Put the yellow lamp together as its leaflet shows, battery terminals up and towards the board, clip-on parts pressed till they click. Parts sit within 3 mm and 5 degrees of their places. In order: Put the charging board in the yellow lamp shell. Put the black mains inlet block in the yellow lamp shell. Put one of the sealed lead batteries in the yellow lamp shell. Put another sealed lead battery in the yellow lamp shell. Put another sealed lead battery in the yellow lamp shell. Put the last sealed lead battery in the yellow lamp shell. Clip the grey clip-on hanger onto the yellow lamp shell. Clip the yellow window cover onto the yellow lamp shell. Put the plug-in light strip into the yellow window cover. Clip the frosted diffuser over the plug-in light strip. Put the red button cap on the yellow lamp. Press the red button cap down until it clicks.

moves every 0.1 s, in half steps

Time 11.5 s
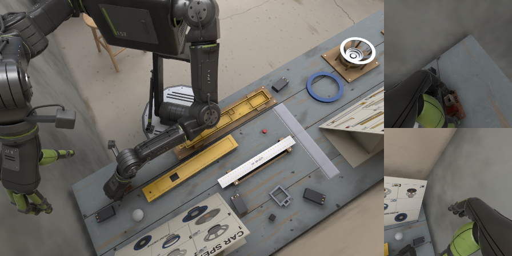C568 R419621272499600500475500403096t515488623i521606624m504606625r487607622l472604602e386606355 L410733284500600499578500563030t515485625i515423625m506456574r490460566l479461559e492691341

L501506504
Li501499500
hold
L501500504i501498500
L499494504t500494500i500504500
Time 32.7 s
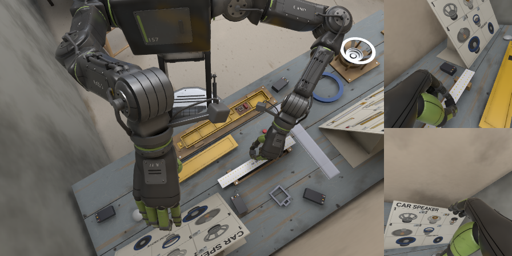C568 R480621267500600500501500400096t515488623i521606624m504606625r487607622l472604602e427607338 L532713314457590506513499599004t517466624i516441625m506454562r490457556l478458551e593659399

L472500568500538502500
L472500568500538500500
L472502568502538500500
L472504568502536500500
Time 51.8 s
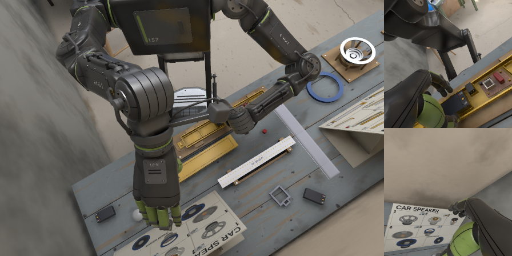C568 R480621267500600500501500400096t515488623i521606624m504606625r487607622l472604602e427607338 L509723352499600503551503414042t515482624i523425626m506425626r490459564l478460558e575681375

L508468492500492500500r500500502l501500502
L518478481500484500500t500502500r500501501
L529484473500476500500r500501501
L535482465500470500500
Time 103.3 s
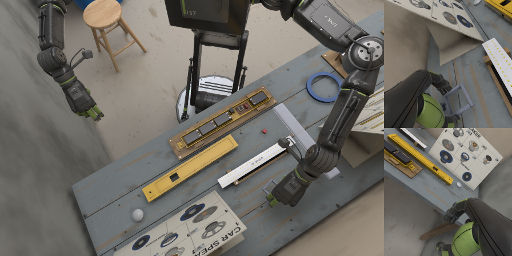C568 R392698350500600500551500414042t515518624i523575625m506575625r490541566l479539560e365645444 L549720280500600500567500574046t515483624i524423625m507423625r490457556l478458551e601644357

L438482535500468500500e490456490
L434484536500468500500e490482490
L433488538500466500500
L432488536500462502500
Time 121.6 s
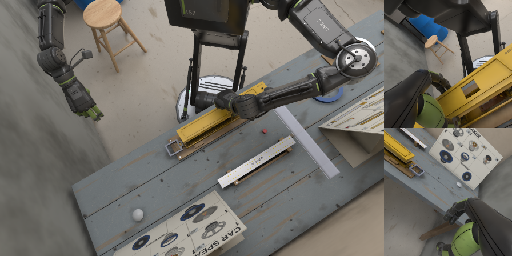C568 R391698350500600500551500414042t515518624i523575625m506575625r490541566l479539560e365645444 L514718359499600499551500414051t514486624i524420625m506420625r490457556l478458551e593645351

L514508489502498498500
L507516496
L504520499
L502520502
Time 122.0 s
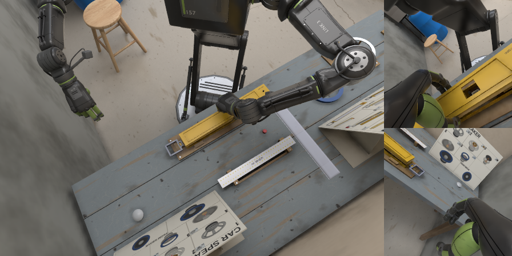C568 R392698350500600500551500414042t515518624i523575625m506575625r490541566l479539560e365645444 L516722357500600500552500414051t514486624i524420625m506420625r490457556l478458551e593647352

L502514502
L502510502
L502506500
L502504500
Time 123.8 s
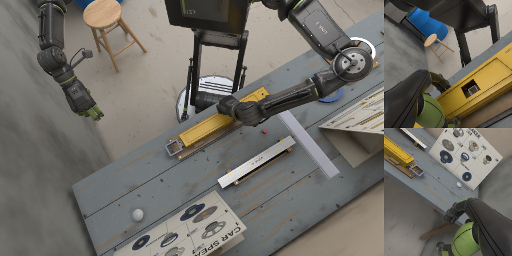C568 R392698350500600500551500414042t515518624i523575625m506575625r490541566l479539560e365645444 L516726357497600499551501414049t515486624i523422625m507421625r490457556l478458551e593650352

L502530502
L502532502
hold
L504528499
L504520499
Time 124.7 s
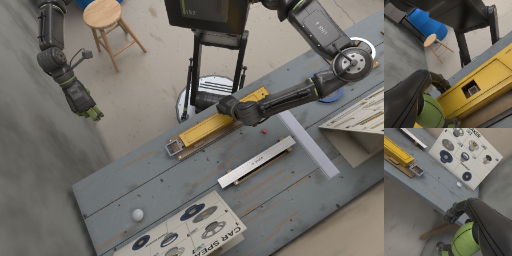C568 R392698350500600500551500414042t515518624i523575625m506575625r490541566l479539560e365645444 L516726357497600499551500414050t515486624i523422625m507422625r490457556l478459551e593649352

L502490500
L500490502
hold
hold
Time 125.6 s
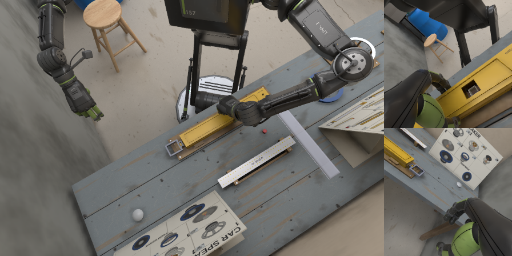C568 R392698350500600500551500414042t515518624i523575625m506575625r490541566l479539560e365645444 L516726357497600499551500414051t515487624i524421625m506421625r490457556l478459551e593649352

Lt500503500i500497500m500497500
Lt500504500i500495500m500495500
Lt500509499i500490500m500490500r500502504l500500503
Lt500506500i500494500m500494500r500501504l500501503
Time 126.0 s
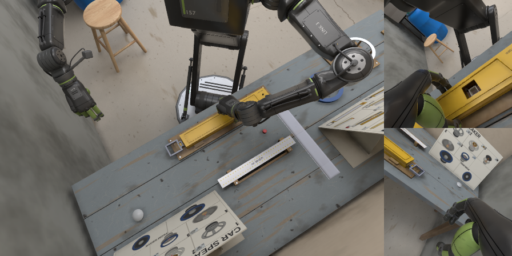C568 R392698350500600500551500414042t515518624i523575625m506575625r490541566l479539560e365645444 L516726357497600499551500414063t515493624i524415625m507415625r490458557l478459552e593649352

Lt500502500i500498500m500498500r500502507l501502506
L502498502t500498500l500501503
L502492502t500497500i500501500r500500503l500500503
L502482502r500500502l500500502
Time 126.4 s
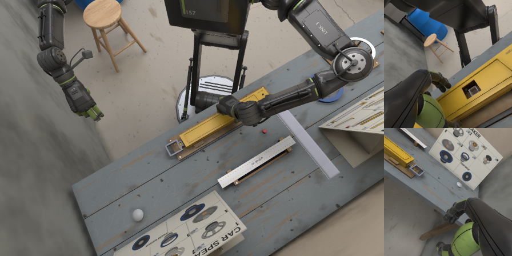C568 R392698350500600500551500414042t515518624i523575625m506575625r490541566l479539560e365645444 L516725357497600499551500414066t515494624i524413625m507413625r490459563l478460557e593649352

L502470502r500500502
L502462500t500494500i500505500m500505500r500501502l501501502
L508462488
L514468470t500495500i500505500m500505500r500500501e502482500
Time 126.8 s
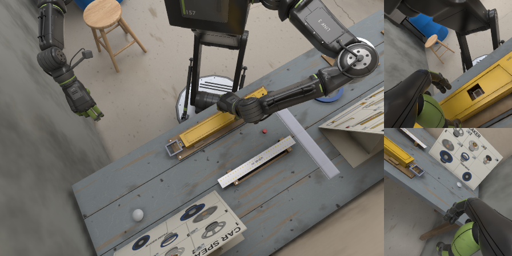C568 R392698350500600500551500414042t515518624i523575625m506575625r490541566l479539560e365645444 L516718356497600498551500414058t515489624i524417625m507417625r490460566l479461559e595646353

L524470451t500495500i500505500m500505500e502480500
L531470438502500500500i500502500m500502500
L536474424t501483498i499508499m499508498r500500498l500500498
L538482415502500498500t500494500i500503500m500504500r500500499l500500499
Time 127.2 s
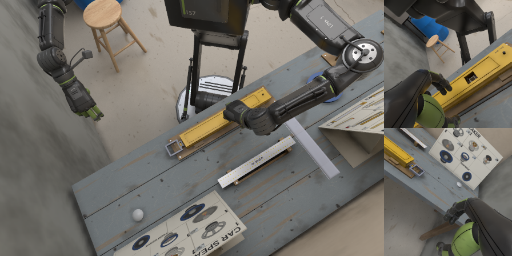C568 R392698350500600500551500414042t515518624i523575625m506575625r490541566l479539560e365645444 L522713343497600500551501414044t515481624i523422625m506422625r490460566l479461559e595643353

L542490413502500498500t501484497i499510499m500509498r500500498l500499498
L542498413t499508501i500498501m500497501r500500501l500500501e476500485
L542506413502500498500m500496501e465502479
L540510415e458508477
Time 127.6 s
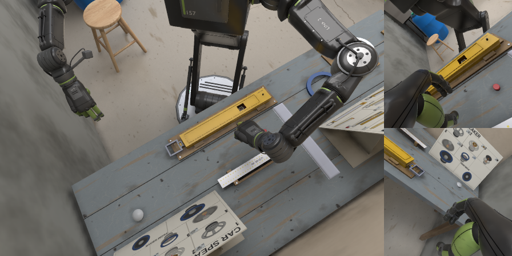C568 R392698350500600500551500414042t515518624i523575625m506575625r490541566l479539560e365645444 L531712323498600501551502414041t515480624i523424626m506424625r490460565l479461559e590643350

L536518424e453514476
L531522438500502498500
L522520454
L516518470
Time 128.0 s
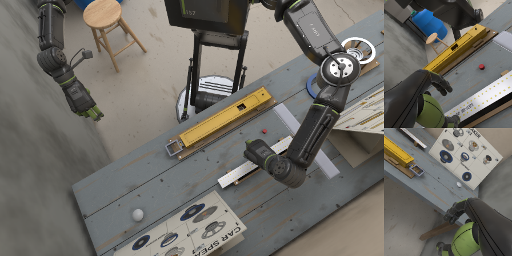C568 R392698350500600500551500414042t515518624i523575625m506575625r490541566l479539560e365645444 L537717309498600502551503414046t514484624i523423626m506422625r490460566l479461559e581647346

L509508486
hold
hold
hold
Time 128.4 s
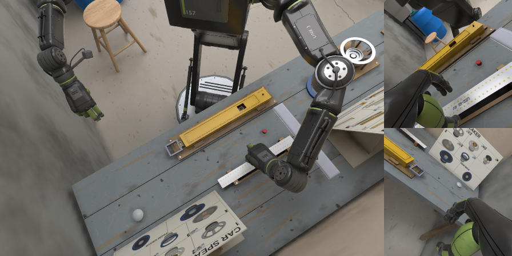C568 R392698350500600500551500414042t515518624i523575625m506575625r490541566l479539560e365645444 L538718306499600502550502414046t514484624i523423626m506422625r490460566l479461559e579648345

L511504514
L520510524
L517520521
L509530510
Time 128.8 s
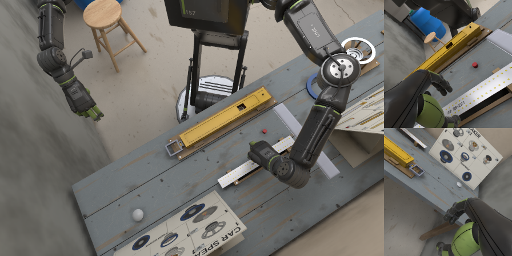C568 R392698350500600500551500414042t515518624i523575625m506575625r490541566l479539560e365645444 L541720310499600501551502414046t514484624i523423626m506422625r490460566l479461559e583648347

L503532505
L500526502
L500516500
L500510502
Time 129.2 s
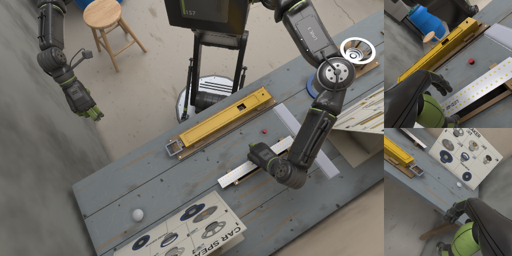C568 R392698350500600500551500414042t515518624i523575625m506575625r490541566l479539560e365645444 L541726310499600502551502414046t514484624i523423626m506422625r490460566l479461559e582652347

hold
hold
Lt501494500i500506500m500505500
hold
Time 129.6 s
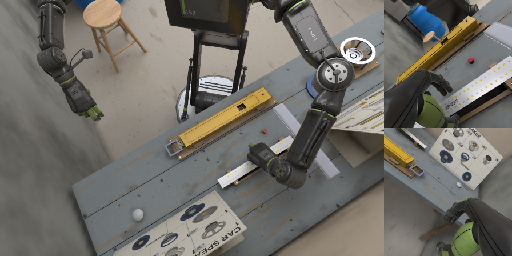C568 R392698350500600500551500414042t515518624i523575625m506575625r490541566l479539560e365645444 L541727310499600502551502414046t514484624i523423626m506423625r490460566l479461559e582652347

Lt500495500i500507500m500505500
Lt500496500i500507500m500505500
Lt500496500i500507500m500505500
Lt500496500i500507500m500505500
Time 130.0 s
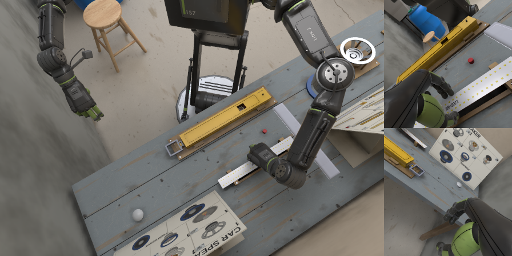C568 R392698350500600500551500414042t515518624i523575625m506575625r490541566l479539560e365645444 L541727310499600502551502414030t515477625i523433626m506431625r490460566l479461559e582652347

Lt500499500i500502499m500505500
L502500502t500501500m500505500
Lm500505500
Lm500506500
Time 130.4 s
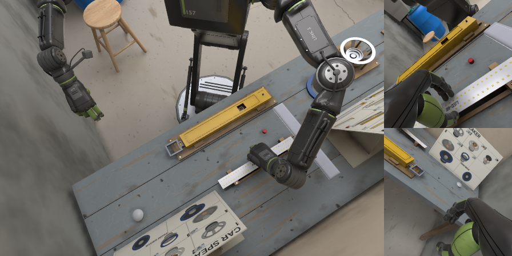C568 R392698350500600500551500414042t515518624i523575625m506575625r490541566l479539560e365645444 L541727310499600502551502414026t515477625i523436625m506436626r490460566l479461559e582652347

Lm500506500
Lm500506500
Li500499500m500507499
Lm500507499
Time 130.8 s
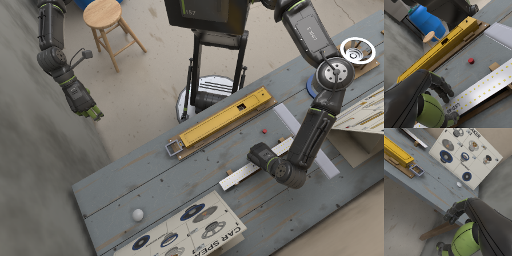C568 R392698350500600500551500414042t515518624i523575625m506575625r490541566l479539560e365645444 L541727310499600502551502414025t515478625i523435625m506442626r490460566l479461559e582652347

Lt500497499m500502499
Lt500491499i500502500m500503498
Lt501485497i500505499m499506497r500500497l500499498
Lt501482496i499506498m499508496l501500497
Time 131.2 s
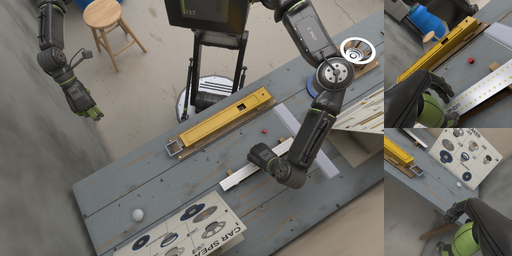C568 R392698350500600500551500414042t515518624i523575625m506575625r490541566l479539560e365645444 L541727310499600502551502414024t515478625i523437625m507441626r490460565l478461559e582652347

Lr500500497l501499497
L501496504r500500497l501499498
L501492504r500500497l500500498
L500482502r500500497l500500498
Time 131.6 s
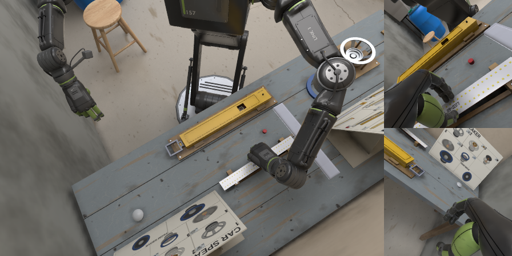C568 R392698350500600500551500414042t515518624i523575625m506575625r490541566l479539560e365645444 L541726310499600502551502414020t515475624i522441623m506439627r490460561l479460555e582652347

L500472502
L500462502r500499497l500499498e503478495
L500462502
L500474502
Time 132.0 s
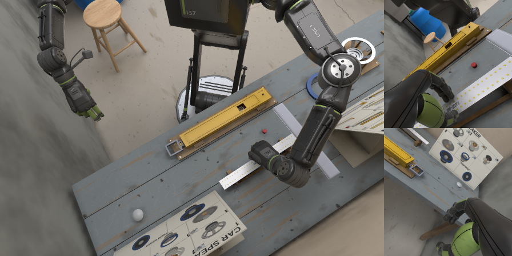C568 R392698350500600500551500414042t515518624i523575625m506575625r490541566l479539560e365645444 L541720310499600502551502414020t515475624i522441623m506439627r491459558l479459553e584648347

Lr499499499l500499498
hold
hold
L493486516r500499499
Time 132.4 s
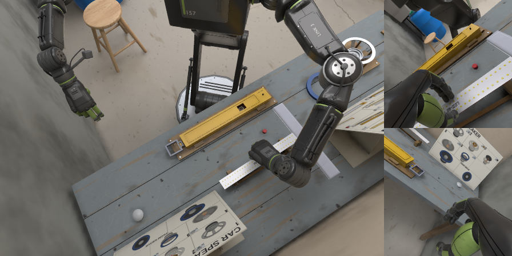C568 R392698350500600500551500414042t515518624i523575625m506575625r490541566l479539560e365645444 L541718310499600502551502414020t515475624i522441623m506439627r490458557l478458551e584647347

L483472533
L472464549502500500500
L463464564502500502500
L456468578e528480514
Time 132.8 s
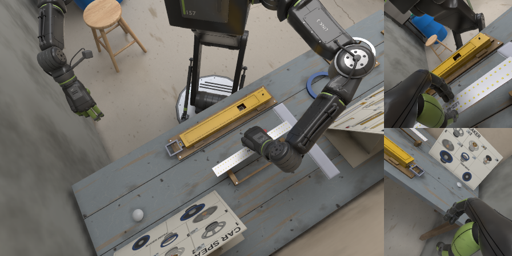C568 R392698350500600500551500414042t515518624i523575625m506575625r490541566l479539560e365645444 L534711322499600502550503414020t515475624i522441623m506439627r490458556l478458551e590644350

L453474582502500502500
L450482587502502502500
L449490590503502503500
L449498590
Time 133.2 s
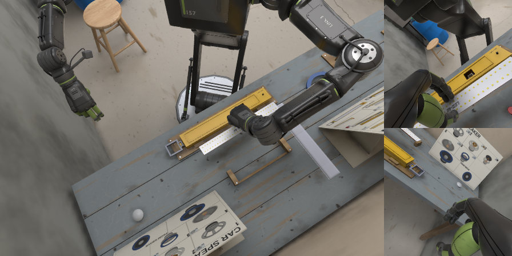C568 R392698350500600500551500414042t515518624i523575625m506575625r490541566l479539560e365645444 L523708341498600503549504413020t515475624i522441623m506438627r490458556l478458551e594642352

L450504587e495502497
L457512580502502502500e488502492
L462516568e486506491
L473518551
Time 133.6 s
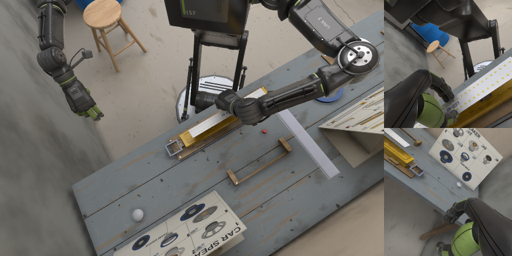C568 R392698350500600500551500414042t515518624i523575625m506575625r490541566l479539560e365645444 L514711357498600504548505413020t515475624i522441623m506438627r490458556l478458551e592642351

L481516535501500504500
L492508520
hold
L502498502500500500500
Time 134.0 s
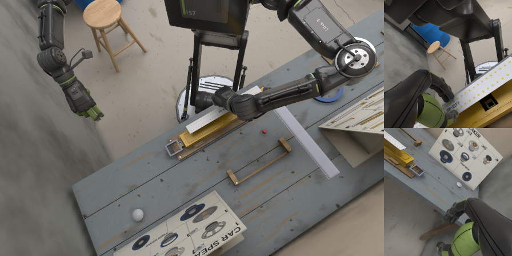C568 R392698350500600500551500414042t515518624i523575625m506575625r490541566l479539560e365645444 L512713360497600505548506413020t515475624i522441623m506438627r490458556l478458551e591644350

hold
L500498498
L497498486500500502500
L492500475
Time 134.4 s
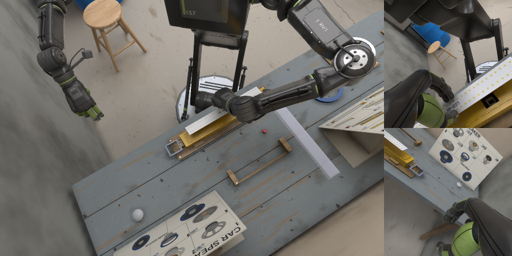C568 R392698350500600500551500414042t515518624i523575625m506575625r490541566l479539560e365645444 L511713358496600505548506413020t515475624i522441623m506438627r490458556l478458551e590644350

L492506475499500504500
L496514482
L500520492
L502520500
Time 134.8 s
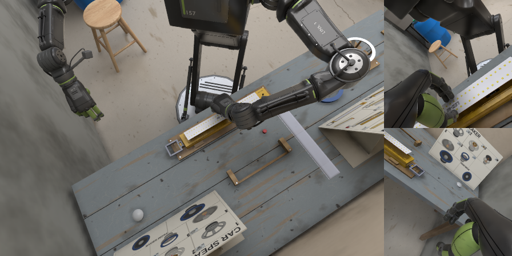C568 R392698350500600500551500414042t515518624i523575625m506575625r490541566l479539560e365645444 L510716354495600505548507413020t515475624i522441623m506438627r490458556l478458551e589646349

L502520502
L502518502
L502512502
L502508502
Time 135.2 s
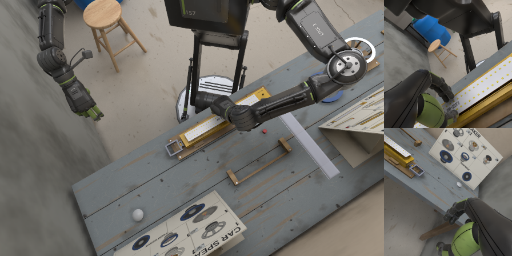C568 R392698350500600500551500414042t515518624i523575625m506575625r490541566l479539560e365645444 L510720354495600505548507413020t515475624i522441623m506438627r490458556l478458551e588649349

L502504502
L502504502e495496497
L502504502
L502502502500502500500
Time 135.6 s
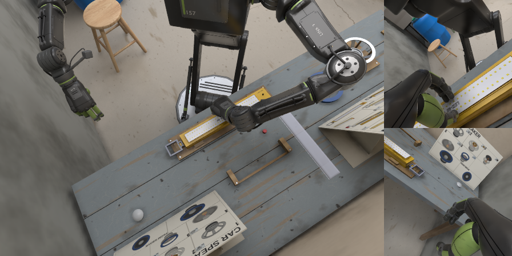C568 R392698350500600500551500414042t515518624i523575625m506575625r490541566l479539560e365645444 L510721354495600505548507413020t515474624i522441623m506438627r490458556l478458551e588648349

hold
L502502502502500498500
hold
L502504500502500498500
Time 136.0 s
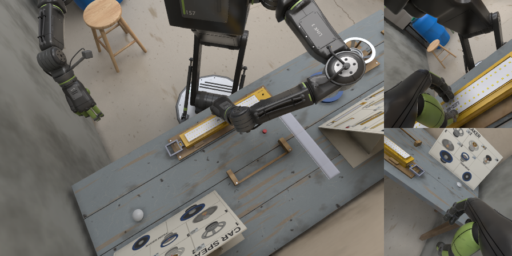C568 R392698350500600500551500414042t515518624i523575625m506575625r490541566l479539560e365645444 L510721354496600505548507413020t515474624i522441623m506438627r490458556l478458551e587648348

L500504502502500498500
L501504504
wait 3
L502502502
L502500502r500499500
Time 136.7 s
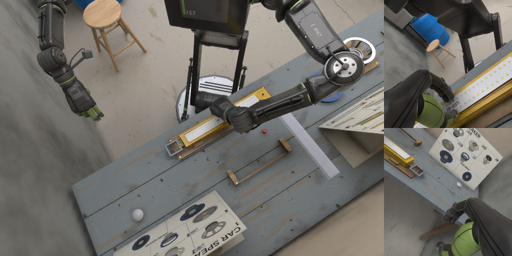C568 R392698350500600500551500414042t515518624i523575625m506575625r490541566l479539560e365645444 L510721354497600506548506413020t515474624i522441623m506438627r490458556l478458551e586648348

Lt501491498i501497501m500507496r500500501l500501501
Lt500499500i501491502m500497498r500501503l501502505
Lt500505500i501487502m500490498r500502508
L503498503t500506500m500489499r500501505l501501507
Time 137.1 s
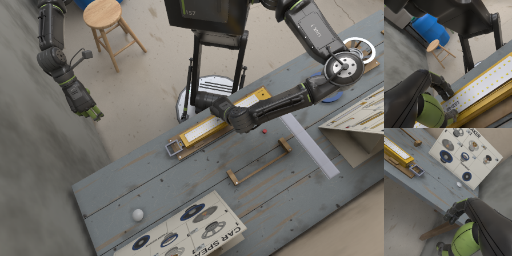C568 R392698350500600500551500414042t515518624i523575625m506575625r490541566l479539560e365645444 L510721354497600506548507413029t515474624i523430625m506432625r490459562l479460556e586648348

Lt499507501m500492500
Lt500507501r500500502l500501502
Lt500507501r500501503l500500501
L503498497t500507501r500500502
L503492497t500507501r500500502
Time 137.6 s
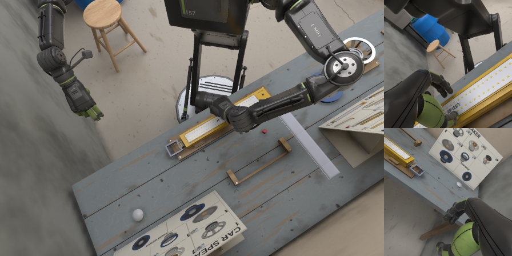C568 R391698350500600500551500414042t515518624i523575625m506575625r490541566l479539560e365645444 L510721355497600506548507413035t515477624i524427625m506427625r490460565l479461559e586648348

L504482499t500508501r500500501
L502470502t500501500
L500464502t500497500
L500474502
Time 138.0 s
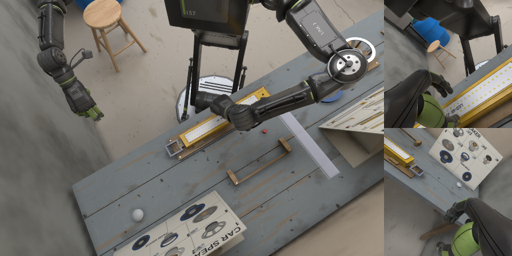C568 R392698350500600500551500414042t515518624i523575625m506575625r490541566l479539560e365645444 L510716354497600506548507413041t515482625i524427625m506427625r490460566l479461560e587646348

hold
hold
Lt500499499
hold
L501498504e505520505
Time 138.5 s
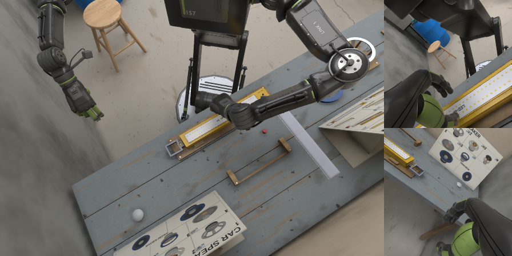C568 R392698350500600500551500414042t515518624i523575625m506575625r490541566l479539560e365645444 L510715354497600506548507413038t515479624i524427625m506427625r490460566l479461560e587646348

Le509540510
Le505556513
Le503554514
L502500502e502556516
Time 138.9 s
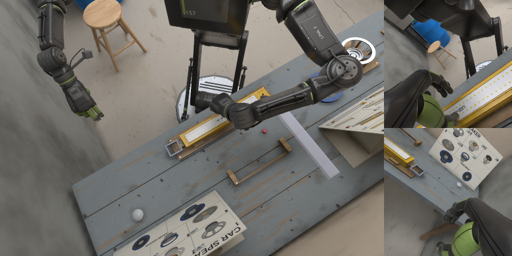C568 R392698350500600500551500414042t515518624i523575625m506575625r490541566l479539560e365645444 L510715354497600506548506413038t515479624i524427625m506426625r490460566l479461560e589656351

Le498556517
L501500504e494556518
L501498504502500500500e492556518
L501498504e488556519
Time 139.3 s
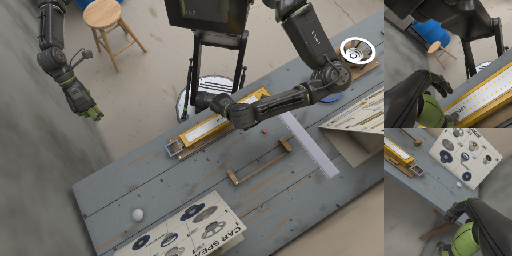C568 R392698350500600500551500414042t515518624i523575625m506575625r490541566l479539560e365645444 L510715354497600506548507413038t515479624i524427625m506426625r490460566l479461560e588668355

Le486556522
Le481558523
L500500502e477558524
Le473558527
